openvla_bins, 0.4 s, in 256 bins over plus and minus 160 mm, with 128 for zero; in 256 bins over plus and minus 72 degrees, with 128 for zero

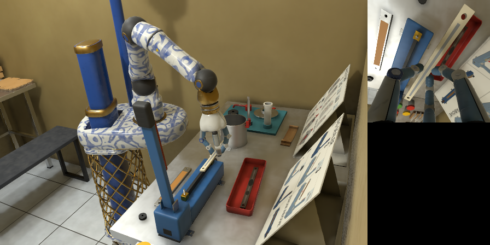R 116 97 1077, 19 90 39, 85 4 -52, 16, tips 0 -21 147, 10 9 144, -11 9 144. Base. Camera 1533, -10 -89 -45

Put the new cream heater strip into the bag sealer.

95 154 112 132 121 135 3 128 128 128 128 128 128 128 128 128 128 128 128
